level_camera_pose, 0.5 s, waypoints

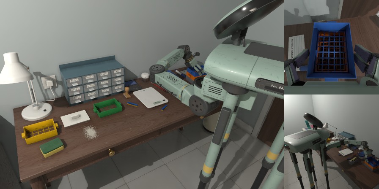R 460 676 1464, 60 77 24, 37 0 -93, 120. Base. Camera 770, 2 53 85, 100 -3 0
R615669616560577524537500407120 B500500500

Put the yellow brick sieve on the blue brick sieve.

R614664616560577524537500407120
